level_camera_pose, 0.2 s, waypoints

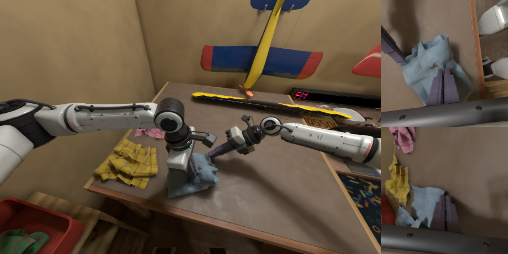R 94 488 313, -71 71 2, 71 71 -2, 2. L 8 433 205, 20 98 -5, -23 0 -97, 3. Base. Head 0 45. Camera 1300, 0 71 71, 100 0 0
R524622328429571502571571498002 L502608301520598495477500403003 B500500500 E500500

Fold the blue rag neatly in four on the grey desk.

R529623324430571511570571489000 L502608301520598495477500403000 E501500
